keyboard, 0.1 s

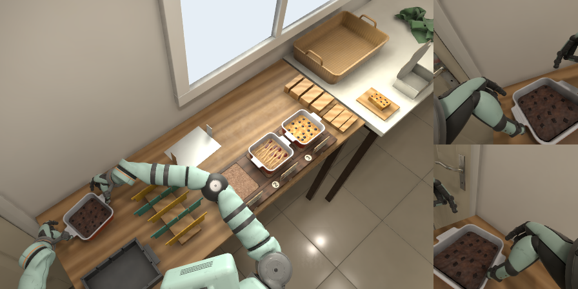R -423 1107 489, -28 89 -35, -79 0 62, 44, tips 12 1 105, 13 78 106, 5 37 62. L -524 1107 359, 27 89 36, 79 0 -61, 44, tips 13 -1 105, 13 -78 105, 5 -36 62. Base. Camera 1217, 0 85 53, 100 0 0

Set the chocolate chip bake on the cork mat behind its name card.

R> a1 f10 w3 L> d1 f10 w3 e1
